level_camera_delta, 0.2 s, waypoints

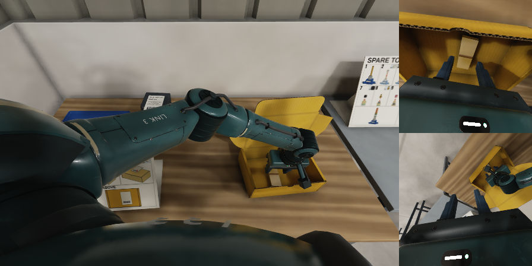R 370 298 144, 3 96 28, -83 -13 54, 40. L 271 597 363, 1 98 22, -100 0 3, 52. Base. Head 32 48. Camera 644, 0 74 67, 100 0 0

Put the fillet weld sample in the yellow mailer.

R500500500 L486453496500500500500 B500500500 E500500
